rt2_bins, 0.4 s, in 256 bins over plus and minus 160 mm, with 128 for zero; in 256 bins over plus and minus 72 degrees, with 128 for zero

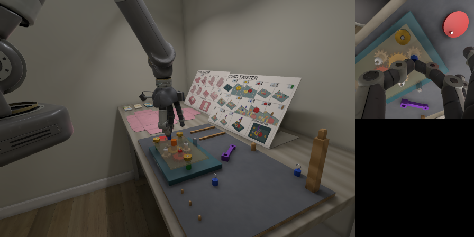R 471 -148 104, 0 0 -100, 96 27 0, 0, tips 0 -12 173, 30 94 176, 0 7 174, -30 94 177. Base. Camera -63 -547 374, 79 52 -32, 53 -85 -8

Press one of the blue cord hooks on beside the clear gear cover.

0 129 128 129 128 128 128 254 128 115 132 128 128 128 128 147 135 128 128 128 128 128 128
